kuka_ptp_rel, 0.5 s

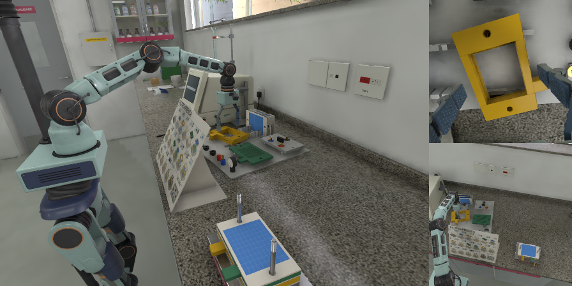R joints -29 66 -32 48 31 73 74, 672 194 82, -2 0 -100, -94 -34 2, 118. Torso joints 450. Base. Camera 269 -865 498, 27 87 -41, 95 -32 -7

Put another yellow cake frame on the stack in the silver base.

PTP_REL {A1 0.22, A2 1.73, A3 0.60, A4 0.25, A5 0.32, A6 -2.04, A7 -0.22}
